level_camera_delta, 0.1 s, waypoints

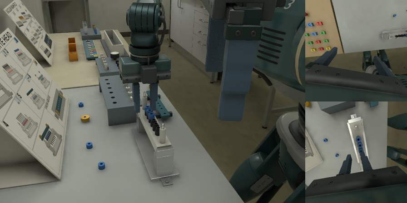R -18 322 607, 0 100 0, 96 0 26, 28. L 73 116 277, 0 100 0, 7 0 100, 110. Base. Camera 458, 0 46 89, 100 0 0

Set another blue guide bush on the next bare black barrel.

R444490465500499500500 L500500500 B500500500
